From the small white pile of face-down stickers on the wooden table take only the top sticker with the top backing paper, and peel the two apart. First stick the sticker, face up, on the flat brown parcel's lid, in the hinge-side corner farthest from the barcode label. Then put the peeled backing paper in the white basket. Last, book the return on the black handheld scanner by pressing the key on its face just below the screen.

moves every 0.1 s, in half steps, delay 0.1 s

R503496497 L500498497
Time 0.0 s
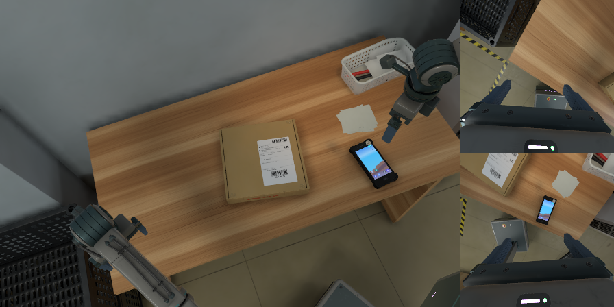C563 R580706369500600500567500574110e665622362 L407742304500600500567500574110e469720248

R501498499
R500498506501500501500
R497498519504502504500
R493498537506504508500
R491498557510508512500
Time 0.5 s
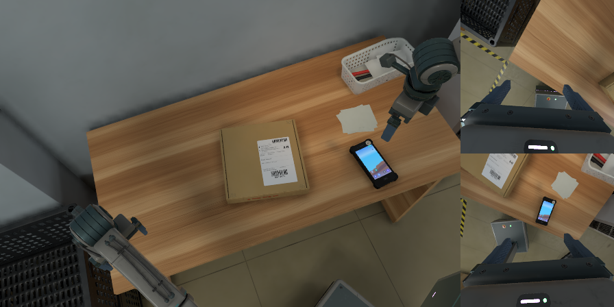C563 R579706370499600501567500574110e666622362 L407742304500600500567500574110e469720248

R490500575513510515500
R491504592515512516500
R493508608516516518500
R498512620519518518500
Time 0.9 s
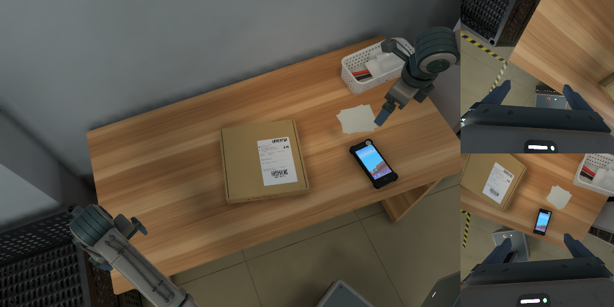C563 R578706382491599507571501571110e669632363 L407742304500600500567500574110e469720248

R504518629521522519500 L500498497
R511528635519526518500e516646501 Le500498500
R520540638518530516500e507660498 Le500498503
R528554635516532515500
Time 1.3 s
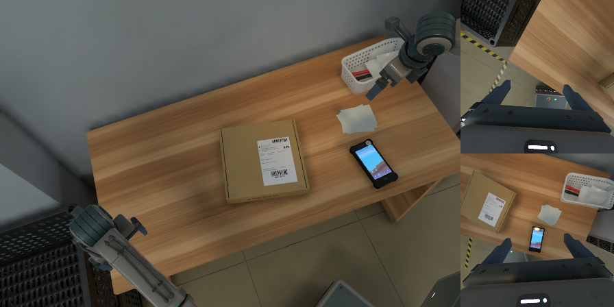C563 R578710403483597518578502562110e673649363 L406742304500600500567500574110e469720248

R532568627513534512500
R532582616509534508500
R531598602506534505500
R529612587501532501500
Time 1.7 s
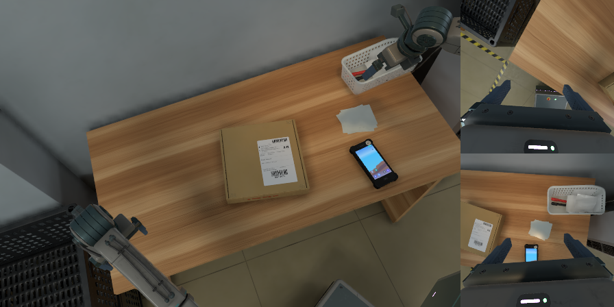C563 R582720423481594527588504547110e672672363 L407742304500600500567500574110e469720248

R523624570499532499500
R515632552494530495500
R506634532491526495500
R496632516488522492500
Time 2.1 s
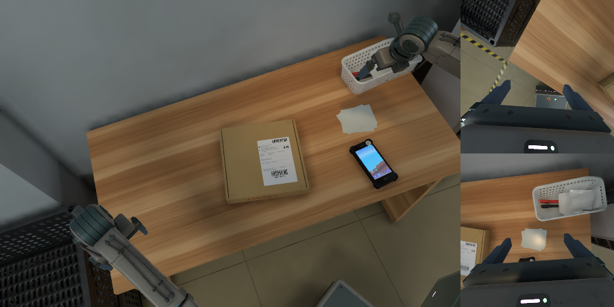C563 R586740435486595528595504532110e663697360 L407742304500600500567500574110e469720248

R487624502488518492500
R483614492487516491500
R478600485488512492500
R478586480488510492500
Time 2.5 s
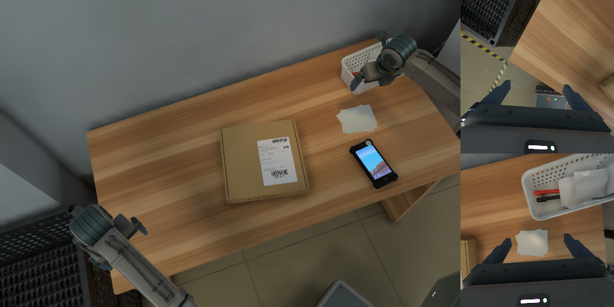C563 R584760436492597523598502522110e650715356 L407742304500600500567500574110e469721247

R481570480491506495500
R484552482493504496500
R490532488
R494514492497502497500
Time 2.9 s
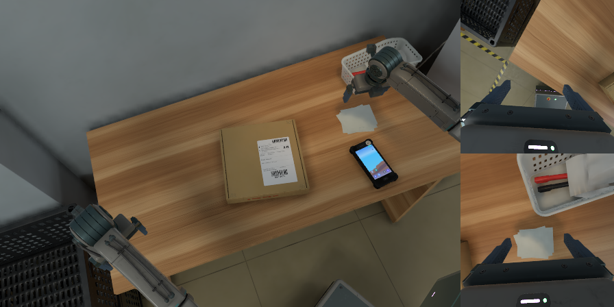C563 R581771434496598518598501519110e641723353 L407742304500600500567500574110e469721248

hold
R498498496
hold
hold
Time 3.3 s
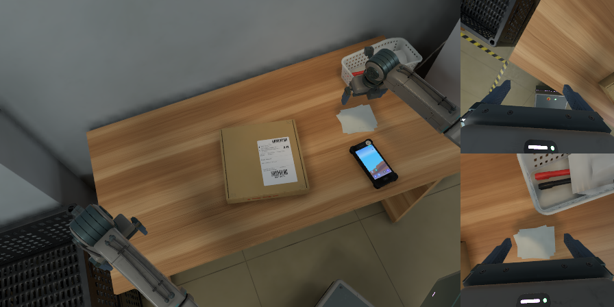C563 R581773433497599517598500518110e638725353 L407742304500600500567500574110e469721248

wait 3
R501496496
R501492496
hold
R501494496
R501496496
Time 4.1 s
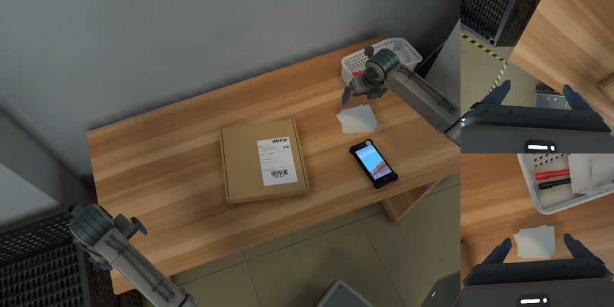C563 R581772433497599517598500518110e639725353 L407742304500600500567500574110e469721248

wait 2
R500502500
R499510504
R496526510501500501500
R496540516
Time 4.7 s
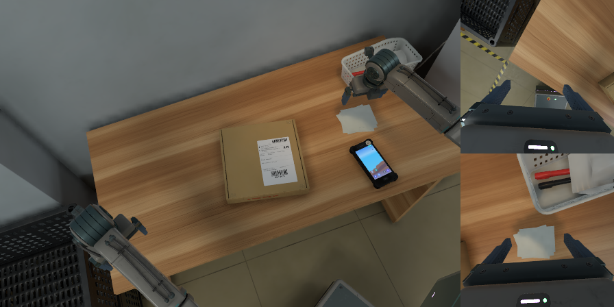C563 R581772433497599517598500518110e638725353 L407742304500600500567500574110e469721248

R497552519
R494556519
R495556514
R496550507
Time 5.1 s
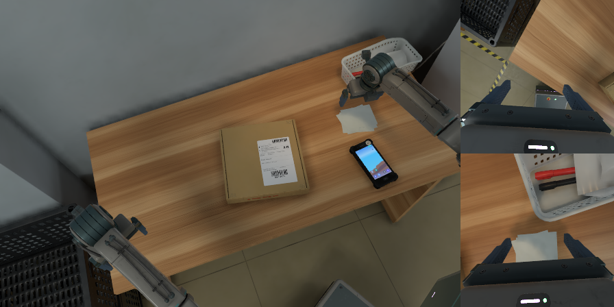C563 R580780436497598517598500518110e634727352 L407742304500600500567500574110e469721248

R499540501
R500526500
hold
R500504497
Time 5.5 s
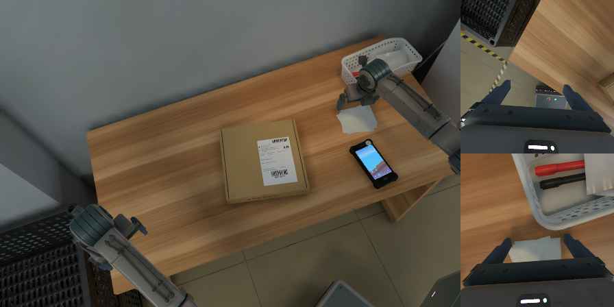C563 R580788437497598517598500518110e630729351 L407742304500600500567500574110e469721248

hold
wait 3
R501498499
hold
R501500499
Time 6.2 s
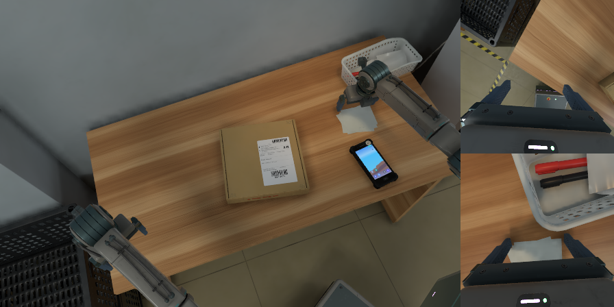C563 R579789437497598517598500518110e630730351 L407742304500600500567500574110e469721248

R500502497
R500502497
R500502497
R501502499
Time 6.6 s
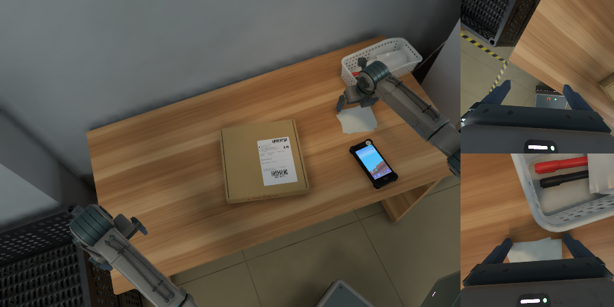C563 R580790437497598517598500518110e630730351 L407742304500600500567500574110e469721248

R501502499
R500502497
R500496497
hold
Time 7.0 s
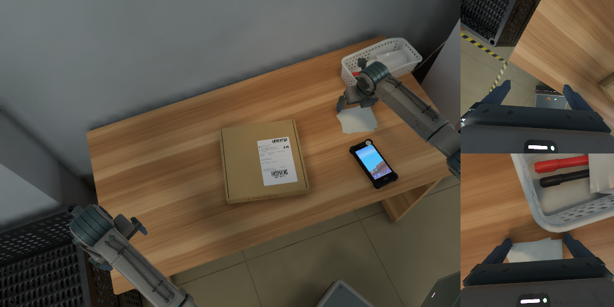C563 R580790437497598517598500518110e629730351 L407742304500600500567500574110e469720248

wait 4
R501496496500500500497
R501496496500500500496
hold
hold
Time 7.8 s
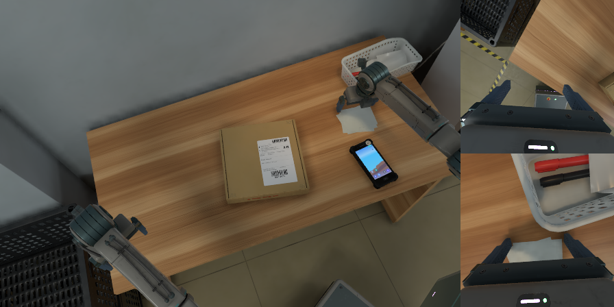C563 R580790437497598517598500518110e630730351 L407742304500600500567500574110e469721248

hold
R500496497500500500497
hold
R500496497501500501497
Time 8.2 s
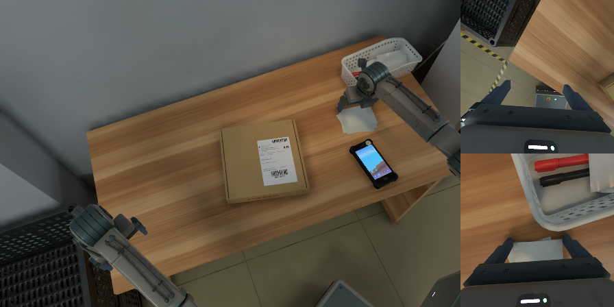C563 R580790437497598517598500518103e630730351 L407742304500600500567500574110e469721248

hold
R500496497500500500497
R500496497500500500500
hold
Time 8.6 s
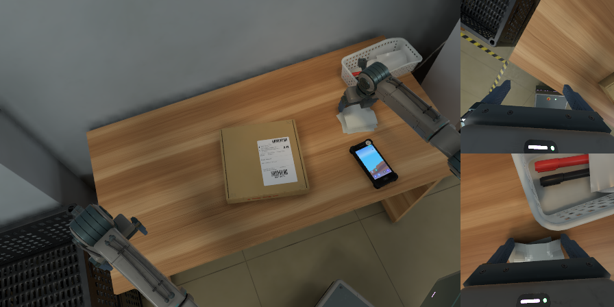C563 R580790437496598517598501518097e630730351 L407742304500600500567500574110e469721248

hold
R501492499
R500488500
R500484506503500500500
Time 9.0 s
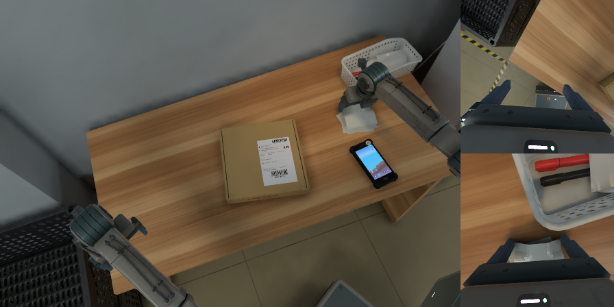C563 R579790437496598517598500518097e630730351 L407742304500600500567500574110e469721248

R496484513504500501500
R495486523509500502500
R496492528511500502500
R496498528
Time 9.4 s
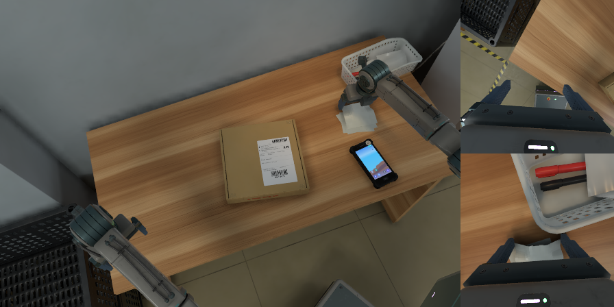C563 R579788439496598519598501518097e630730351 L407742304500600500567500574110e469721248

R495506523507500501500
R496506516
R498506509
R500502503503500500500
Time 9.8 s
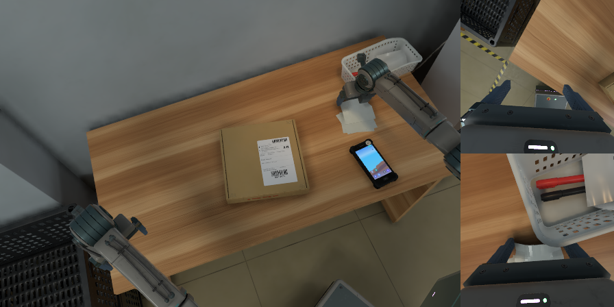C563 R579789443495597523598501518097e628729352 L407742304500600500567500574110e469721248

hold
R500498497
hold
hold
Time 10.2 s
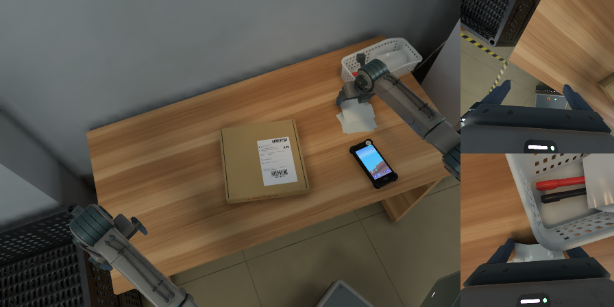C563 R578790444495597524598500518097e627730352 L407742304500600500567500574110e469721248

hold
hold
hold
hold
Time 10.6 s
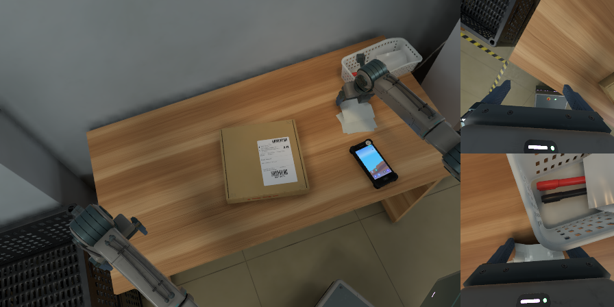C563 R578790444495597524598500518097e627730352 L407742304500600500567500574110e469721248

R500496497500500500507
hold
hold
hold
R501496499500500500506
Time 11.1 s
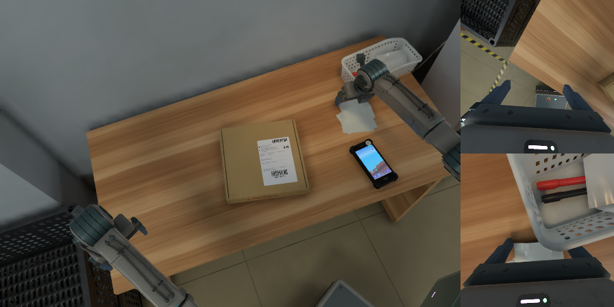C563 R578790444495597524598500518104e627730352 L407742304500600500567500574110e469721248

hold
hold
hold
R501496493
R502496489497500500500
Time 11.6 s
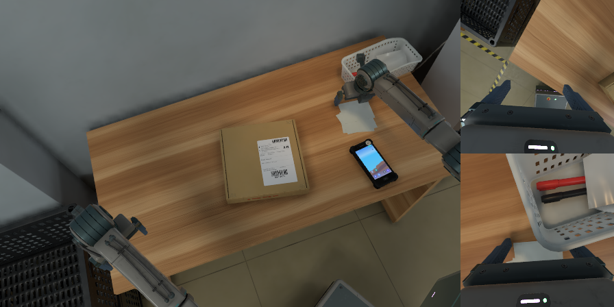C563 R578790444495597524598500518110e627729352 L407742304500600500567500574110e469721248

R505496480496500499500
R506496473491500498500
R506496470491500498500
R506496470490500499500
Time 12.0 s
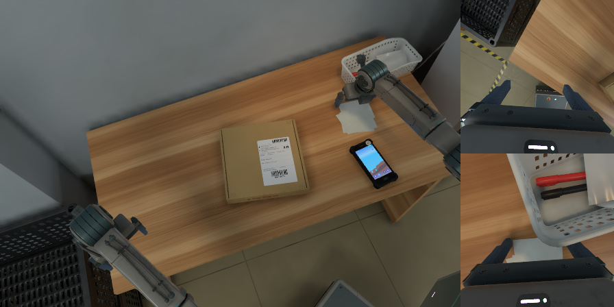C563 R579790442496597522598500518110e628730352 L407742304500600500567500574110e469721248

R505498474493500499500
R505498480
hold
hold
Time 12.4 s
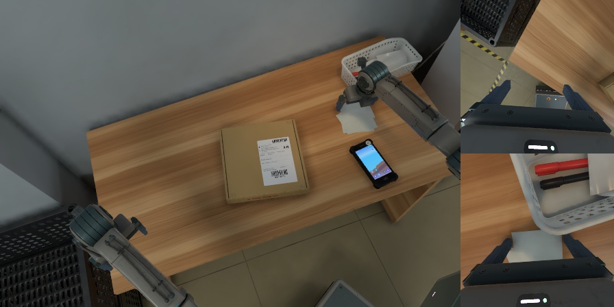C563 R580790438497598517598500518110e629730351 L407742304500600500567500574110e469721248

hold
hold
R500496497500500500497
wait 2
R500496497500500500496
hold
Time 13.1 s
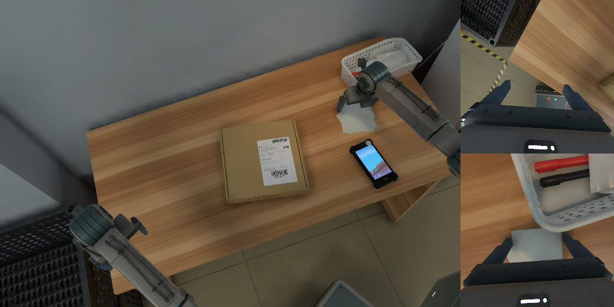C563 R580790437497598517598500518106e630730351 L407742304500600500567500574110e469721248

R501498499500500500497
hold
R501496499500500500497
hold
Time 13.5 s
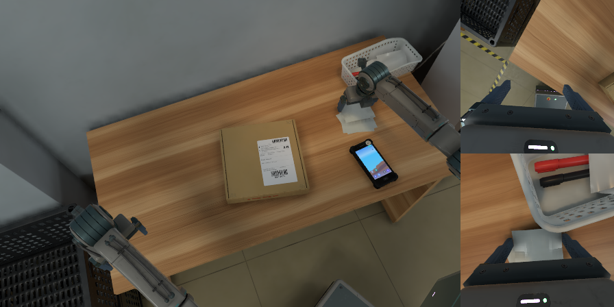C563 R580790437497599517598500518100e630730351 L407742304500600500567500574110e469721248

R500496497500500500497
hold
R500496497500500500497
hold
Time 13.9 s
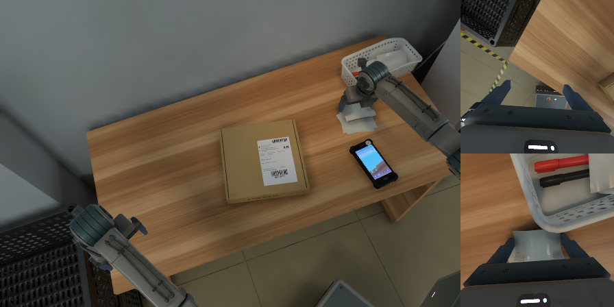C563 R580790437497599517598500518094e630730351 L407742304500600500567500574110e469721248

hold
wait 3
R500496497501500501503
hold
hold
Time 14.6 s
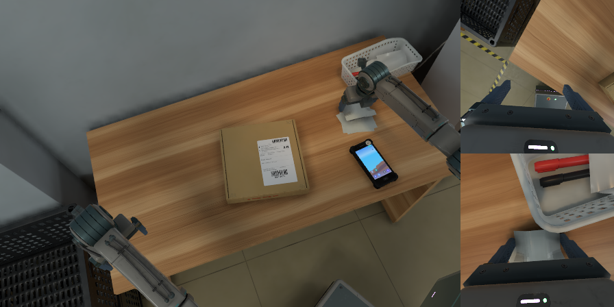C563 R580790437497599517598500518094e630730351 L407742304500600500567500574110e469721248

hold
hold
R501498499501500499497
hold
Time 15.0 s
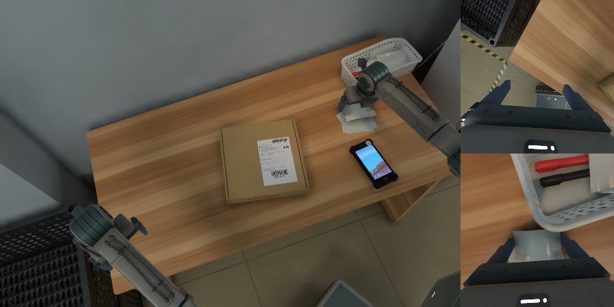C563 R580790437496598517598501518097e630730351 L407742304500600500567500574110e469721248

R499496499500500500509
R499496499
hold
hold
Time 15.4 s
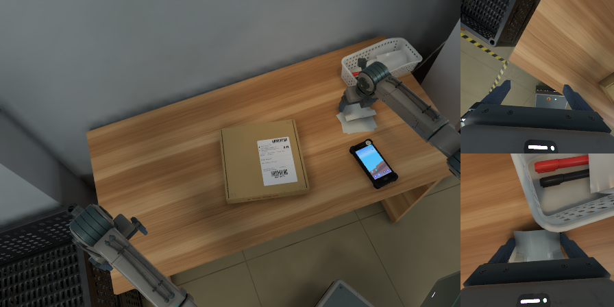C563 R580790437497598517598500518094e630730351 L407742304500600500567500574110e469721248

hold
R499492501
R496490504
R493486507
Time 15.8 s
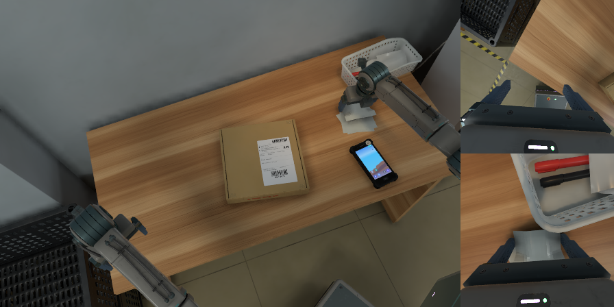C563 R580790437496598517598500518096e630730351 L407742304500600500567500574110e469721248

R489488509
R486494509
R486500509
R488504508
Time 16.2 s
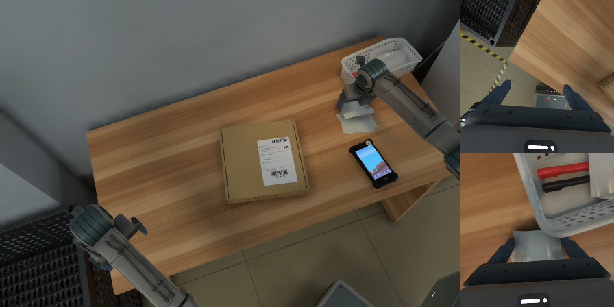C563 R578789439496598517598501518096e627730352 L407742304500600500567500574110e469721248

R492504506
R494502503
hold
hold
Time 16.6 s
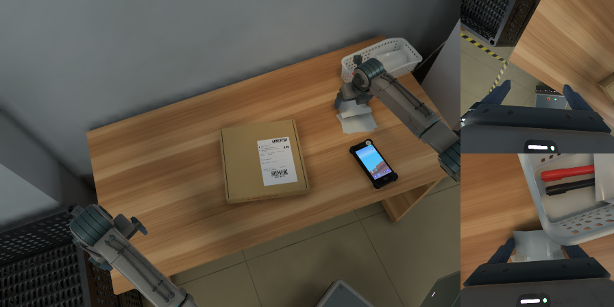C563 R577790441496598517598500518096e624730353 L407742304500600500567500574110e469721248

hold
R500496497500500500490
R500496497500500500490
R500496497500500500490
hold
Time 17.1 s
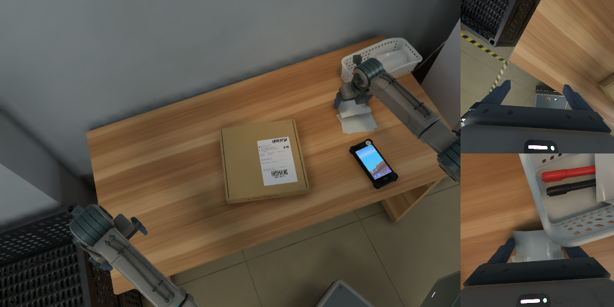C563 R576790441496598517598501518094e624730353 L407742304500600500567500574110e469721248

hold
hold
R501496499501500499490
hold
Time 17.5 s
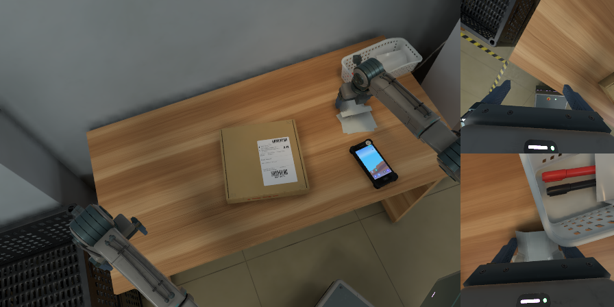C563 R576790441496598517598501518086e624730353 L407742304500600500567500574110e469721248

hold
hold
hold
hold
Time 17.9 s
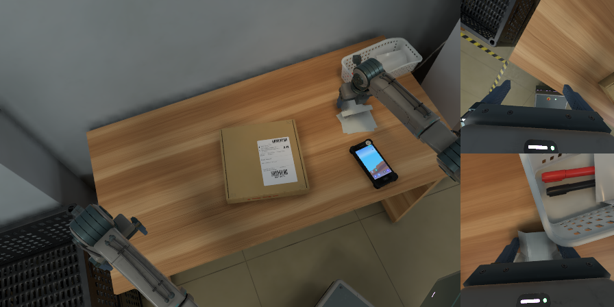C563 R576790441497598517598500518076e624730353 L407742304500600500567500574110e469721248

R500496497500500500490
R500496497500500500490
R500496497500500500495
hold
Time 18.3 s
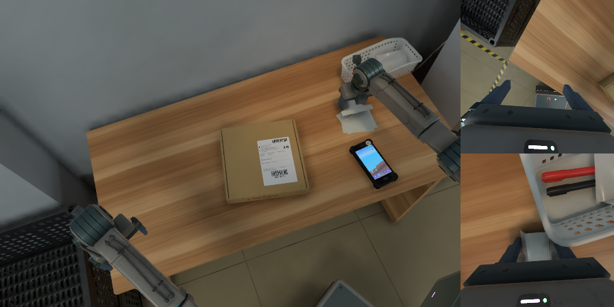C563 R576790441497598517598500518066e624730353 L407742304500600500567500574110e469721248

hold
hold
R500496497500500500490
R500496497500500500490
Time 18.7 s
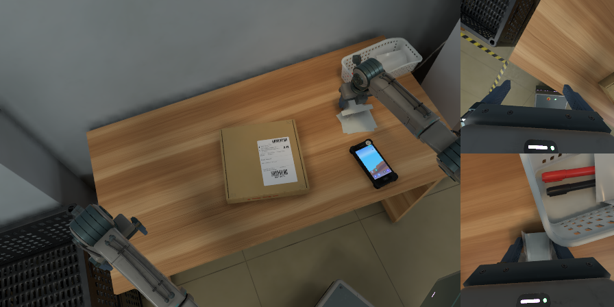C563 R576790441497598517598500518052e624730353 L407742304500600500567500574110e469721248

R500498497500500500496
hold
hold
R501496499
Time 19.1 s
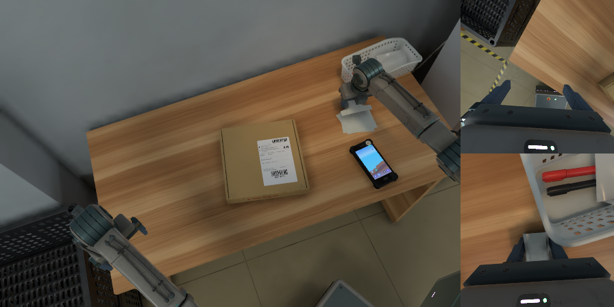C563 R576790441497598517598500518047e624730353 L407742304500600500567500574110e469721248

R501496499500500500490
R501496499500500500490
hold
hold
R500496497501500501494
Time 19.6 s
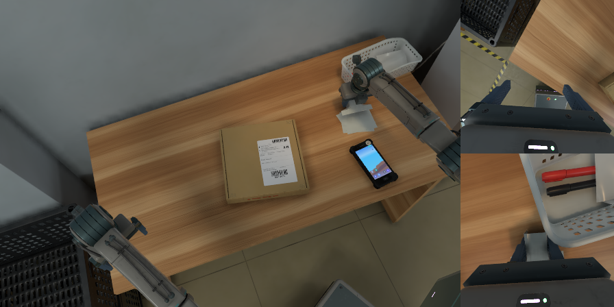C563 R576790441497599517598500518037e624730353 L407742304500600500567500574110e469721248

hold
hold
hold
hold
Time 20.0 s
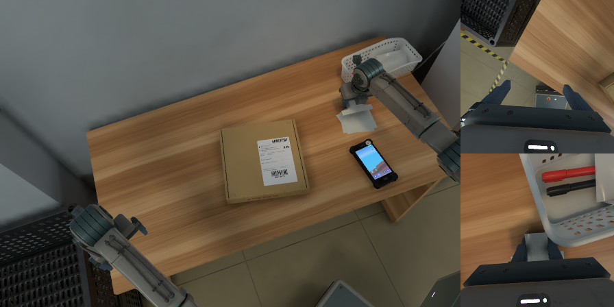C563 R576790441496598517598500518035e624730353 L407742304500600500567500574110e469721248

hold
R494486489
R486472479
R470448462
R455426445
R440414429500494500500
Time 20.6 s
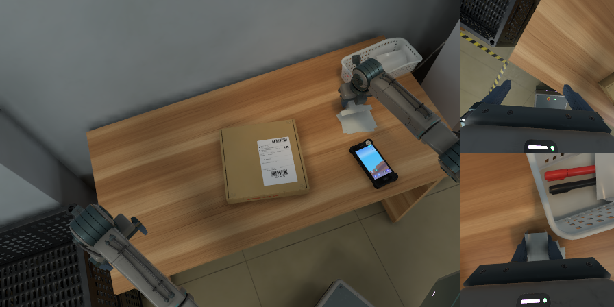C563 R574787439496598517598500518035e625730352 L407742304500600500567500574110e469721248

R433414417499486499500
R425428410499470499500
R422446404499454499500
R421468406500442500500
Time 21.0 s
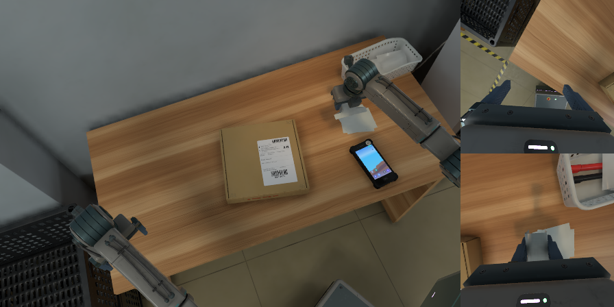C563 R565775427496598517597500524035e625732349 L407742304500600500567500574110e469721248

R424482408500434500500
R427492411500432500500
R428494415500430500500
R431496415500430500500
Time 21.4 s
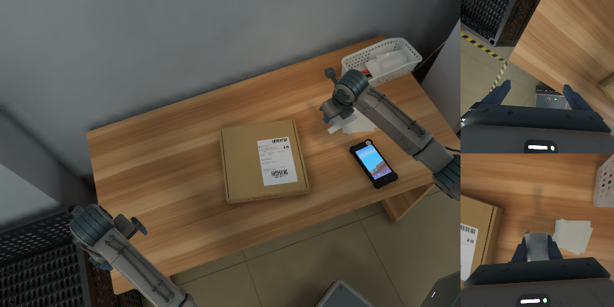C563 R552771413491598515584500554035e621738344 L407742304500600500567500574110e469721248

R430496417500430500500
R431498415500432500500
R431498415499432499500
R431496415499432499500
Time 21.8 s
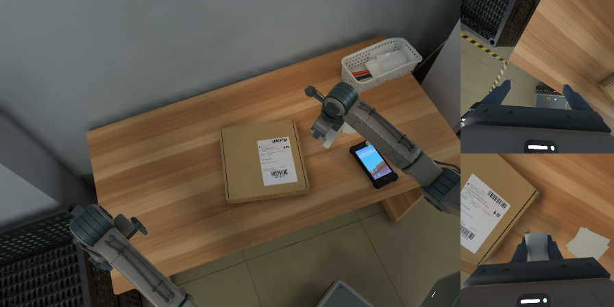C563 R541771401486598511558499581035e614743337 L407742304500600500567500574110e469721248

R431496415497430500500
R431496415499430501500
R433498417499432501500
R439506422500436500500
